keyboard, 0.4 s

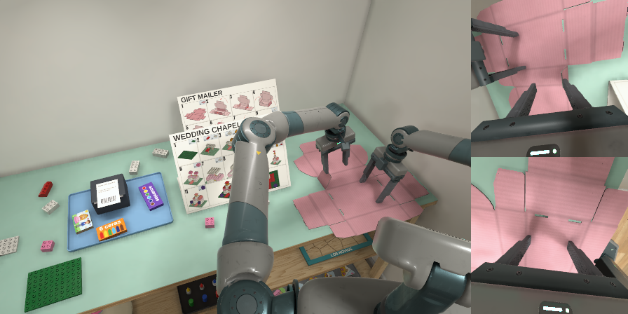R 513 970 809, -19 98 -6, 31 0 -95, 96. L 374 897 868, 22 97 7, -92 23 -30, 70. Base. Camera 987, -1 70 72, 100 1 0

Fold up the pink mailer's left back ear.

R> f1 x1 L> d26 f27 w9 k1 j4 z2
